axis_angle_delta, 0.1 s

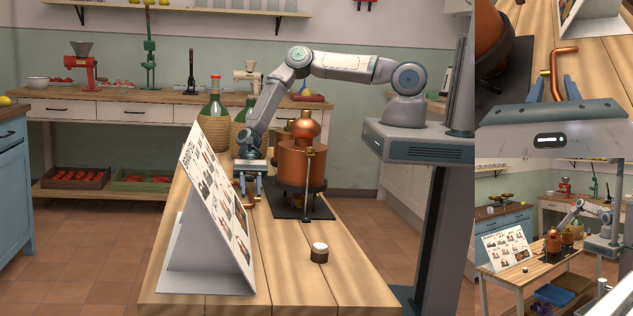R 568 258 778, -10 81 -57, 99 12 0, 38. Base. Camera 544 1585 1231, 5 -97 -25, -100 -7 5

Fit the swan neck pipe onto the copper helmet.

position: 0.0 0.0 0.0; gripper: 0.0
base: 0.0 0.0 0.0
